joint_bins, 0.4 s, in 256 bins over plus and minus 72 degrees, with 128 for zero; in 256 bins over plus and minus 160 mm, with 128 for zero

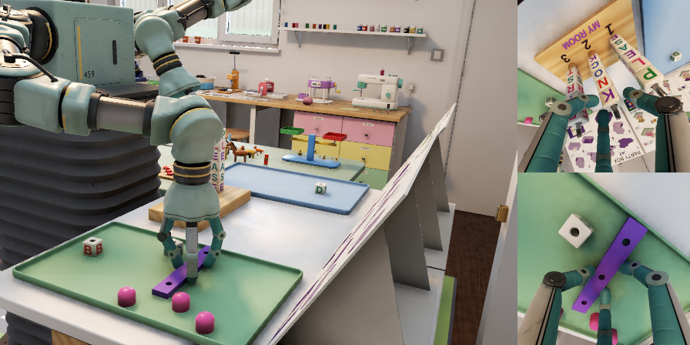R joints 75 42 -84 72 111 -100 58, 579 -335 22, 0 0 -100, 100 5 0, 41, tips 0 -22 147, 28 17 148, -24 17 148. L joints 113 -2 -108 116 105 -94 59, 434 -74 183, 49 4 -87, -1 100 4, 33, tips 0 40 147, 14 -9 146, -14 -9 146. Torso joints 345. Base. Camera 960 -946 395, -38 88 -28, 91 41 5

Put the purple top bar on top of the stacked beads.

131 129 128 131 131 124 131 47 128 128 128 128 128 128 128 128 128 129 127 128 128 129 128 128 60 128 127 128 128 128 128 128 128 128 128 128 128 128
